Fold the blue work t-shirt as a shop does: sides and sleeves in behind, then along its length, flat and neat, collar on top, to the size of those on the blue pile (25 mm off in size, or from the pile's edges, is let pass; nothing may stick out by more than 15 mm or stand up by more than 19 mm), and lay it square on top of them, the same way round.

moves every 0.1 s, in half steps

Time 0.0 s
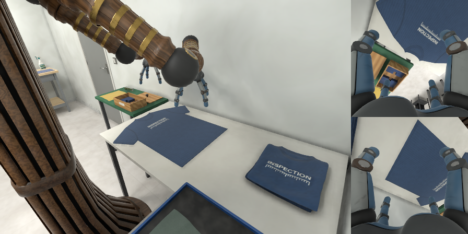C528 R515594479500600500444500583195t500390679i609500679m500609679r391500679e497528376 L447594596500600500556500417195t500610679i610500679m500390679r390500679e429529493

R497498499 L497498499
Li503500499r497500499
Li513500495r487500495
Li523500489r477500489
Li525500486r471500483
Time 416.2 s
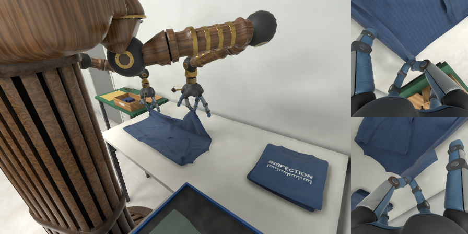C528 R515621495502600502570497571000t500494679i628500672m502509681r384500677e567510413 L432649582501600502429502429000t500506679i615500677m500489680r374500673e341540545

R451510449e501514497 L477504475
R455514456e501514502 L478506479
R461514464499500503500e500516504 L482504482
R468514470e499516507 L483506485
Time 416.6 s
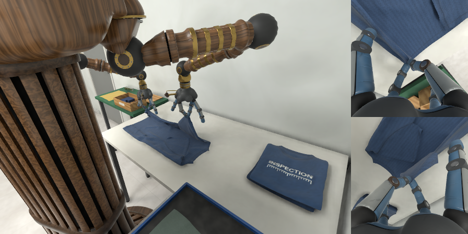C528 R506624486502600502570498571000t500494679i628500672m502509681r384500677e567512412 L428650578501600502429502429000t500506679i615500677m500489680r374500673e335540545

R482508482 L490504491
L496500495
hold
hold
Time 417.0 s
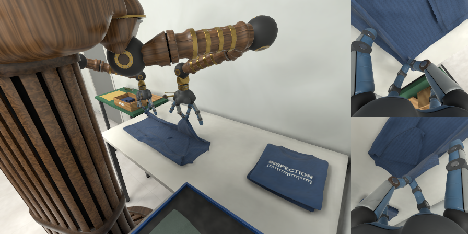C528 R504625484501600501570498571000t500494679i628500672m502509681r384500677e568513412 L427651577501600501429502429000t500506679i615500677m500489680r374500673e334540545

L497498499
hold
hold
hold
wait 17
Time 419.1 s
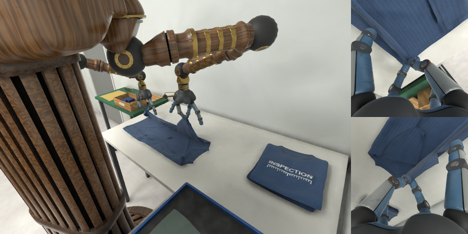C528 R504625484501600501570498571000t500494679i628500672m502509681r384500677e568513412 L427651577501600501429502429000t500506679i615500677m500489680r374500673e334540545

R486506486 L494502496
R475516476 L490504491
R467526468 L486508486
R462532466 L485510485
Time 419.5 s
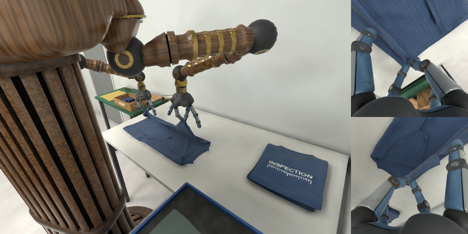C528 R500629480501600501571498571000t500494679i628500672m502509681r384500677e568517412 L426652575501600501429502429000t500506679i615500677m500489680r374500673e333540545

R459540463 L485514485
R458544461e496544517 L485516485
R459550463 L485520485
R462554466 L484522487
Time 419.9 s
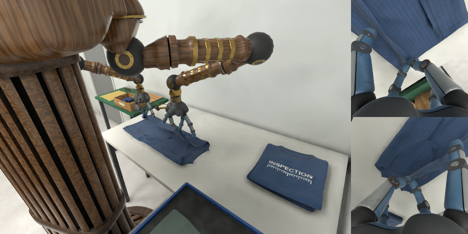C528 R492638473501600501570498571000t500494679i628500672m502509681r384500677e567527414 L423655572501600501429502429000t500506679i615500677m500489680r374500673e330543544

R464558470 L484522487
R467558473 L486522486e499508498
R471558477 L488524488
R475554482e486550514 L492522490
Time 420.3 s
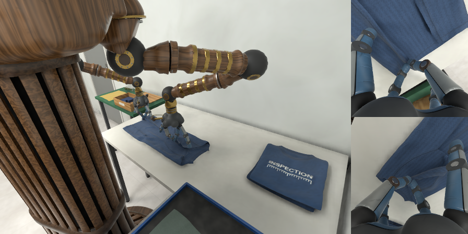C528 R484652466501600501570498571000t500494679i628500672m502509681r384500677e565541416 L420661570501600501429502429000t500506679i615500677m500489680r374500673e329545543

R479546487e488540514 L492518492
R485536489e492532506 L493514494
R491520493e493520505 L493508494
R497504497 L497502497
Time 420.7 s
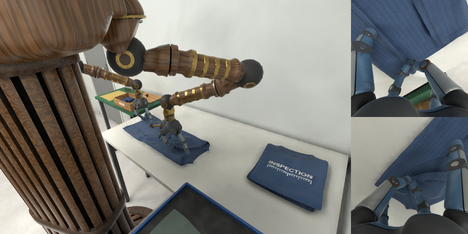C528 R481661464501600501570498571000t500494679i628500672m502509681r384500677e563548417 L419665569501600501429502429000t500506679i615500677m500489680r374500673e328547543

hold
hold
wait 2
R497502497 L493496494
R497504497 L487494490
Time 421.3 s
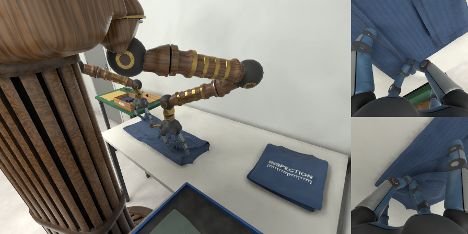C528 R481661464501600501570498571000t500494679i628500672m502509681r384500677e563549417 L419665568501600501429502429000t500506679i615500677m500489680r374500673e328547543

R497506497 L482494488
R495508498 L482496488
R495512498 L484498487
R495514498 L486502488
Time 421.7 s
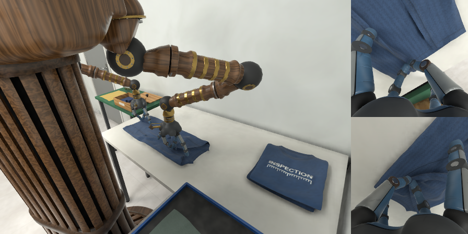C528 R480663464501600501570498571000t500494679i628500672m502509681r384500677e563551417 L415664566501600501429502429000t500506679i615500677m500489680r374500673e324546542

R495514498 L489508489
R496514500 L489514489
R497512499 L492516492
R497510497 L494516496
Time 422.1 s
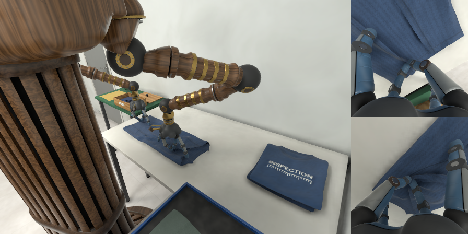C528 R480666464501600501570498571000t500494679i628500672m502509681r384500677e562553417 L414667564501600501429502429000t500506679i615500677m500489680r374500673e322548542

hold
R497500499
L499498498
hold
hold
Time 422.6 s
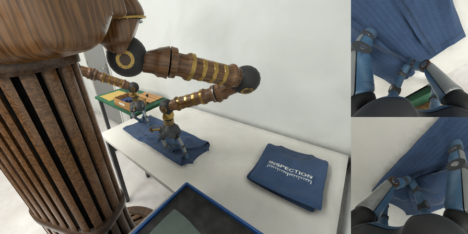C528 R480667464501600501570498571000t500494679i628500672m502509681r384500677e562554417 L413668564501600501429502429000t500506679i615500677m500489680r374500673e322549542

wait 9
Rt500522485m498465474r499500499 Lt500478485i502500499m500534475r496500497
Rt500509492i507500495m498481485r488500494 Lt500491491i512500494m500520485r490500493
Rt500488501i509500494m498507498r483500491 Lt500509498i523500487m500498495r483500487
Rt500484501i516500488m498520501r477500486 Lt500517501i523500486m500487499
Rt500481501i513500490m497517499 Lt500519501i519500487m500483500r489500491
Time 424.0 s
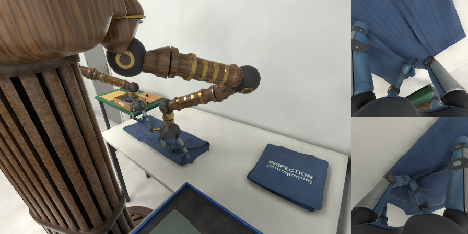C528 R480667464501600501570498571008t500485679i637500665m501513678r369500669e562554417 L413668564501600501429502429005t500514677i634500667m500489676r363500665e322549542

Rt500488500r486500489 Lt500513502i512500491m500485503
Rt500496499m500504499r491500493 Lt500504500m500494501r495500496
Ri503500497 Lm500499501
Rt500501500m500499500 L497498497i502500498r495500496
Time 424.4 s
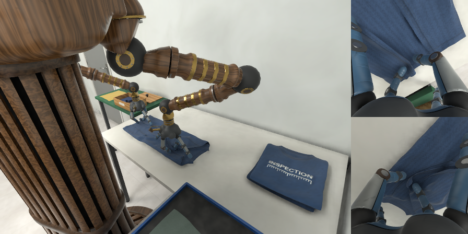C528 R480667464501600501570498571032t500474679i645500659m500526679r355500658e562554417 L413668564501600501429502429032t500526679i644500659m500475678r360500663e322549542

R497500497i501500499 Lt500499500r495500495
R496500495 L496500495
R493498494 L493500494
R490498491 L490498491r497500497
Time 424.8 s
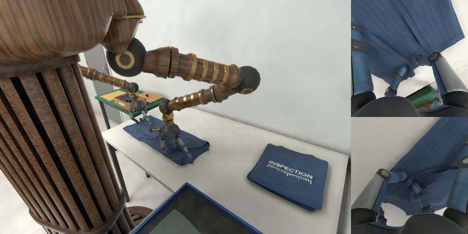C528 R479667463501600501571498571030t500475679i646500657m500525678r354500657e562554417 L413668563501600501429502429030t500525679i644500659m500475679r358500661e322549541

R486498488 L488498488r497500497e496494500
R486498488 L488498486r497500497
R490498491 L488498488r497500497
R491496495 L489496489r497500497
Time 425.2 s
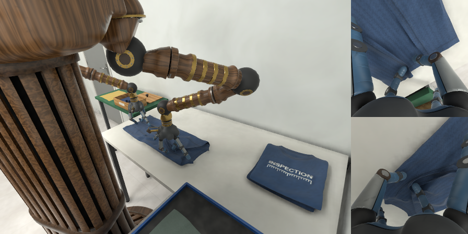C528 R477667461501600501570498571030t500475679i646500657m500525678r354500657e561556417 L410668561501600501429502429030t500525679i644500659m500475679r360500663e320548541

R496490500 L491490493r497500497
R497482503e502486514 L493482494r497500497
R500472504 L496474495r497500497
R500472504 L497474497
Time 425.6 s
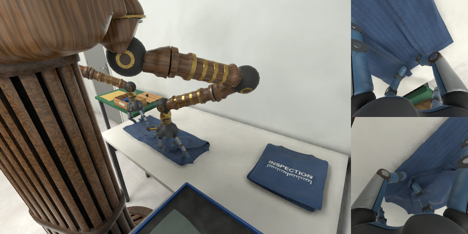C528 R476664462501600501571498571030t500475679i646500657m500525678r354500657e562553418 L409665560501600501429502429030t500525679i644500659m500475679r362500665e317546541

R498484501 L498484496r495500496
L499494498r494500495
hold
Lr495500496
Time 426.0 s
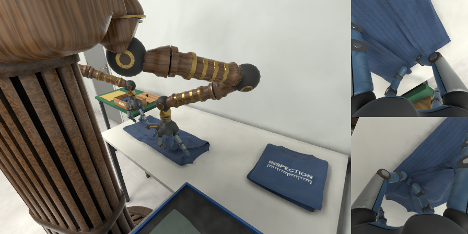C528 R476661462501600501571498571030t500475679i646500657m500525678r354500657e562552418 L409663560501600501429502429030t500525679i644500659m500475679r360500663e317545541

Lr495500496
R499498498
Lr497500497
R500504494498500501500 L500504504499500503500r497500497
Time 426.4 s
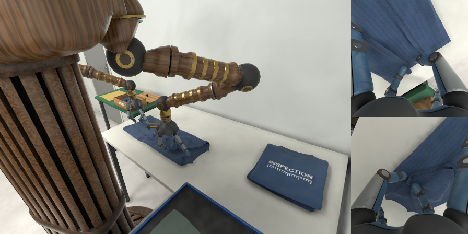C528 R476661462501600501570498571030t500475679i646500657m500525678r354500657e562552418 L409663560501600501429502429030t500525679i644500659m500475679r357500660e317545541

R502510488495500504500 L502510514495500504500
R501516487494500507500 L504514514493500505500r496500496
R497518488494500507500 L500518506495500504500e528510504
R494520490 L497520497497500503500
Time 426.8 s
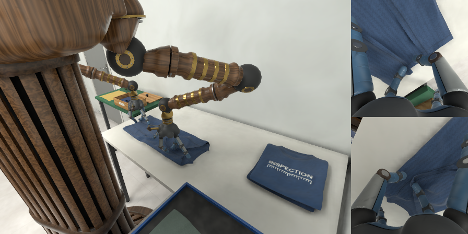C528 R476665460497600497570504571030t500475679i646500657m500525678r354500657e562553417 L410666562498600497429496429030t500525679i644500659m500475679r357500660e321546542

R492520492498500501500 L493520494499500503500
R493514494 L493516494
R497504497 L495506498500500500500
hold
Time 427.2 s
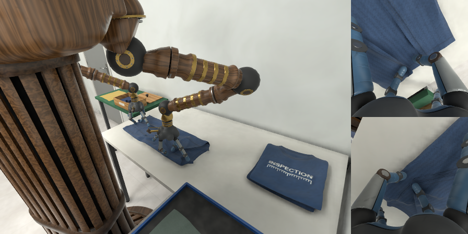C528 R475668459497600496570505571030t500475679i646500657m500525678r354500657e562555416 L409669562497600496429495429030t500525679i644500659m500475679r357500660e322548542

hold
R499494498 L499496498
R499488498 L499490498
R500486500502500499500 L497486499
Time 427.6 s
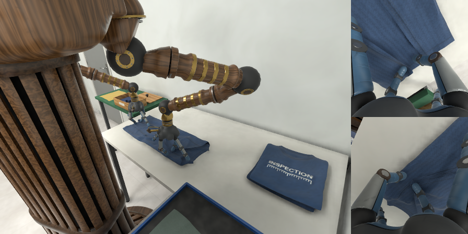C528 R476667459497600497570505571030t500475679i646500657m500525678r354500657e562554416 L409669562496600496429495429030t500525679i644500659m500475679r357500660e322548542

R500484500 L497484499
R500482500501500497500 L498484496502500499500
R500482500e501488513 L498484496
R501480502501500497500e502486510 L497484497501500497500
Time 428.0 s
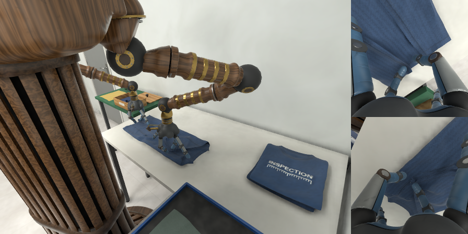C528 R476663459498600498570503571030t500475679i646500657m500525678r354500657e562552417 L409665561497600497429496429030t500525679i644500659m500475679r357500660e321546542

R502478504503500497500e503486507 L497482497
R504478509 L496482495
R507478517502500499500 L493482494502498499500
R514474533503498497500 L487480490
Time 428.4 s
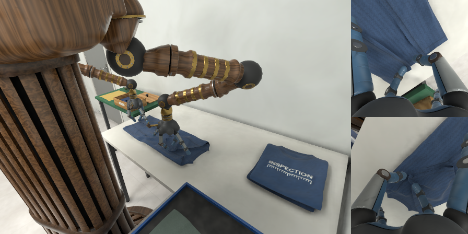C528 R477659461499600499570501571030t500475679i646500657m500525678r354500657e563549417 L408662561498600498429497429030t500525679i644500659m500475679r357500660e318544542

R519472551503496497500 L483478485502496499500e482484499
R522472569503496497500 L480478482501494497500e475480497
R525472581503496497500 L476480480501492497500
R519476583504494498500e492468549 L474482478501492497500
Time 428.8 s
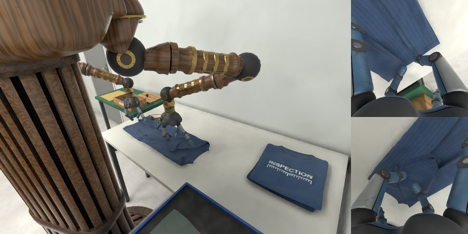C528 R483653476502600501568498573030t500475679i646500657m500525678r354500657e563542424 L404657557499600499433499426030t500525679i644500659m500475679r357500660e312540541

R516482584504492498500e489472552 L476484478502492499500
R508488581502494499500e485486552 L476488480500492500500
R499492576502494499500e481494553 L480492482500492500500
R492494579504492498500e476502558 L480496484500490500500
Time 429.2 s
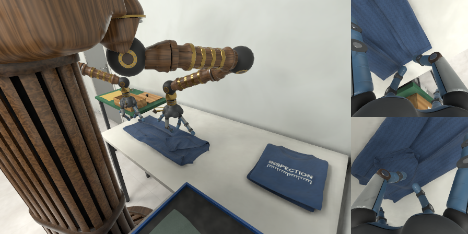C528 R485650494502600502564497577030t500475679i646500657m500525678r354500657e560538436 L399655554500600500438500422030t500525679i644500659m500475679r357500660e306538540

R486496586504492498500e472502564 L482498484500490500500
R479496591502492499500e464502574 L481498486500488500500
R473496596502490499500e458506576 L483498485498488501500
R467496598502490499500e453506578 L482498484498488501500
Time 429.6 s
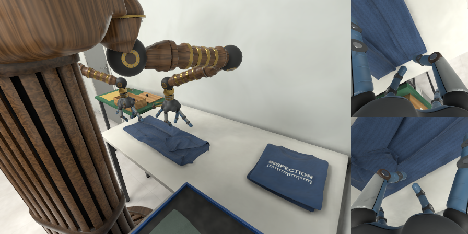C528 R482649512503600503560496580030t500475679i646500657m500525678r354500657e553538451 L396654551500600500444500417030t500525679i644500659m500475679r357500660e302538538

R466496601502490499500e448506578 L482498484500488500500
R462496601502488499500e443512576 L483498485500486500500
R458498598502488499500e439512573 L484498487498486501500
R455498595504486500500e436512570 L485498489498486501500
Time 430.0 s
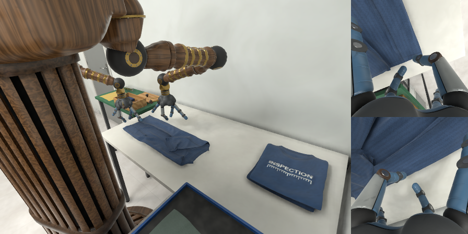C528 R473649538503600503552496585030t500475679i646500657m500525678r354500657e541540468 L392654548500600499454499411030t500525679i644500659m500475679r357500660e298538536

R453496591504486500500e435508566 L486498488500484500500
R453496585502486499500e431508563 L489498489500482500500
R454498578502486499500e433510556 L490498491498484501500
R452498568504484500500e438510548 L492498492498484501500
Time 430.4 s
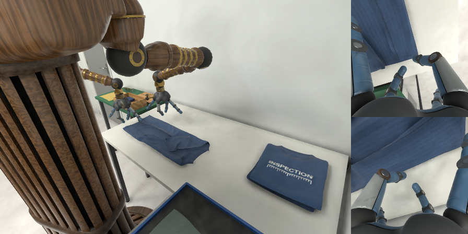C528 R463649557502600503542496591030t500475679i646500657m500525678r354500657e527541482 L389654546500600499465499406030t500525679i644500659m500475679r357500660e295539535

R453498559503484501500 L493498494500482500500
R455498549502482499500 L496498495500480500500
R457500542502480499500 L497498497500480500500
R460504539501478502500 L497500497498480501500
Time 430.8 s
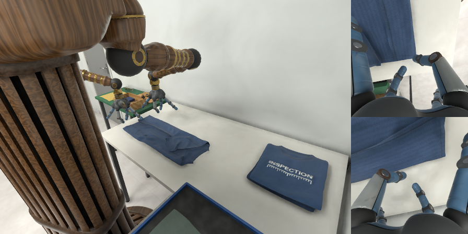C528 R454649568502600504531496595030t500475679i646500657m500525678r354500657e514543490 L388654546500600498478498403030t500525679i644500659m500475679r357500660e293541533

R461506536501478502500e443508530 L497502497498480501500
R462508533500476500500 L497504499500478500500
R463508531498474501500 L497504499500476500500
R466510527496472502500 L499504498498476501500
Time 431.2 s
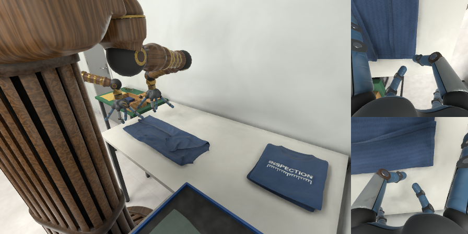C528 R444651577500600502511498599030t500475679i646500657m500525678r354500657e502545496 L387655546500600497497497400030t500525679i644500659m500475679r357500660e292544532

R467512525497472499500 L499504498498478501500e504512498
R468512522497474499500 L499504498500478500500
R468512518497476499500 L498504496500478500500
R471512514497476499500 L498504496498480501500
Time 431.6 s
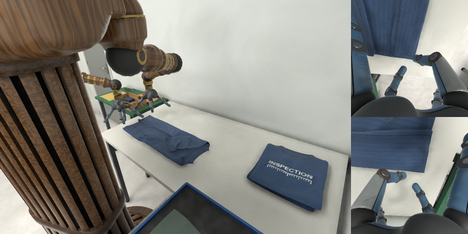C528 R437654583500600498490502599030t500475679i646500657m500525678r354500657e489548500 L386656546501600496514496401030t500525679i644500659m500475679r357500660e291547531

R472510512497476499500 L497504499500480500500
R476508510498478501500 L498504501499480498500e498510496
R477508507498480501500 L499504498499482498500
R481508506499482498500 L501502497500486500500
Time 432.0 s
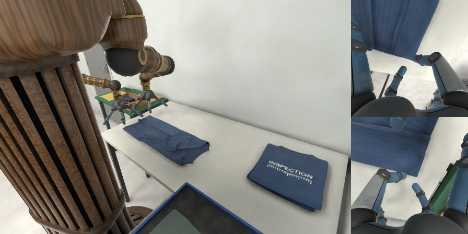C528 R432657586501600496475504597030t500475679i646500657m500525678r354500657e479551502 L386658546502600495527495404030t500525679i644500659m500475679r357500660e289549529

R482508503499484498500 L501502497500488500500
L502500499500492500500
R498498496500498500500
hold
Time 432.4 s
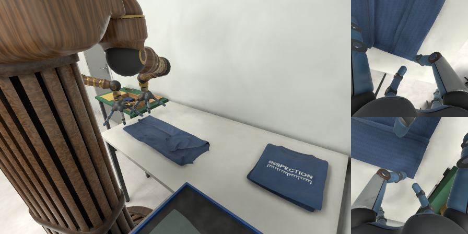C528 R428658587502600495466505594030t500475679i646500657m500525678r354500657e474552503 L386658546502600495535495406030t500525679i644500659m500475679r357500660e289551529

hold
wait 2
L501498497
R503498497 L503498497
hold
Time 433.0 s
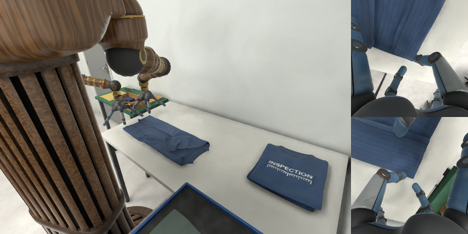C528 R429658587502600495466505594030t500475679i646500657m500525678r354500657e474552503 L386658546502600495534495406030t500525679i644500659m500475679r357500660e289551529

hold
hold
R500506496 L501508497
R498516496 L501518497
R497524497499500498500e459514500 L502526499
